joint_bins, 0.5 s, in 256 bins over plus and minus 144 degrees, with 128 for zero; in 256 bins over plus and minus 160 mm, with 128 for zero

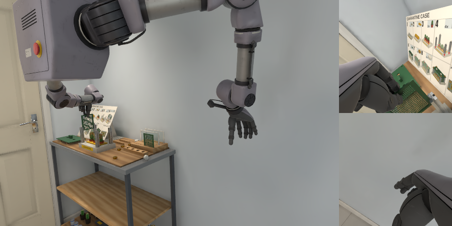R joints -65 130 103 -25 -22 153, 487 -386 218, 0 0 -100, 100 0 0, 96, tips 15 -12 123, 26 105 124, 5 106 125, -16 106 122, -40 102 103. L joints 20 42 64 -4 -75 74, 456 739 235, 1 15 -99, -7 -99 -15, 0, tips 15 -41 124, 21 -53 126, 5 -53 125, -12 -43 55, -28 -41 51. Torso joints 638. Base. Camera -321 -731 453, 75 65 -14, 65 -76 -4

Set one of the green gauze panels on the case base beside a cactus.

128 128 128 128 128 128 255 128 128 128 128 128 128 128 128 128 128 128 128 128 128 128 130 124 116 122 137 130 1 128 128 128 128 128 128 128 128 128 128 128 128 128 128 128 128 128 128 128
